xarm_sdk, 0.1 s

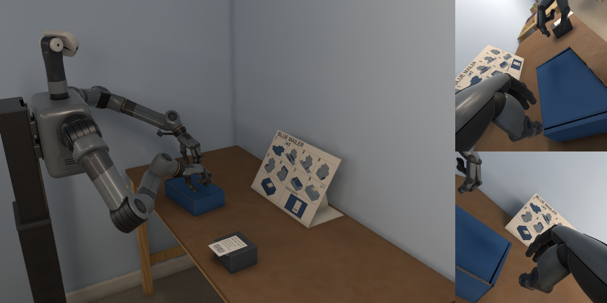R 515 -115 954, 35 2 -94, 93 9 35, 32, tips 17 21 124, 26 70 125, 6 70 125, -13 40 67. L 594 162 939, 7 -8 -99, -41 90 -11, 33, tips 16 -22 124, 26 -72 125, 6 -72 124, -13 -40 67. Base. Camera -121 -1600 1759, 42 82 -38, 89 -46 -2
right.set_servo_cartesian([514.9, -115.3, 953.7, 159.4, 1.1, 95.4])
right.set_gripper_position(286)
right.move_thumb(17.1, 20.9, 123.9)
right.move_index(25.6, 69.8, 124.8)
right.move_middle(5.6, 69.7, 124.7)
right.move_ring(-13.1, 40.3, 66.9)
left.set_servo_cartesian([593.6, 161.8, 938.6, -173.8, 1.9, -155.1])
left.set_gripper_position(295)
left.move_thumb(16.4, -22.4, 123.7)
left.move_index(25.8, -72.4, 124.8)
left.move_middle(5.6, -71.9, 124.4)
left.move_ring(-13.1, -40.4, 66.8)
base.move(0.0, 0.0, 0.0)

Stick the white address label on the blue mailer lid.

right.set_servo_cartesian([511.7, -167.2, 958.2, 154.7, 1.1, 94.7])
right.set_gripper_position(251)
right.move_thumb(17.1, 23.0, 123.9)
right.move_index(25.6, 69.8, 124.6)
right.move_middle(5.6, 70.2, 124.0)
right.move_ring(-13.1, 40.3, 65.9)
left.set_servo_cartesian([585.3, 140.7, 951.7, -178.2, 3.3, -162.0])
left.set_gripper_position(312)
left.move_thumb(16.3, -20.9, 123.9)
left.move_index(25.8, -72.8, 124.6)
left.move_middle(5.6, -71.8, 124.3)
left.move_ring(-13.1, -40.4, 66.6)
